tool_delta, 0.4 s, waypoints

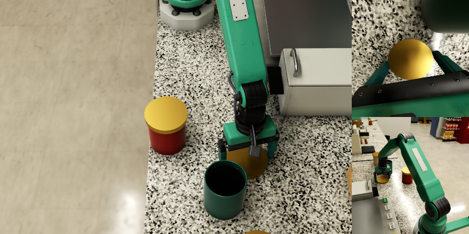R 142 974 604, 2 99 -10, -97 0 -24, 110. Camera 989, -2 80 60, 100 3 0

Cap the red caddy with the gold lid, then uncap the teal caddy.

R503500409
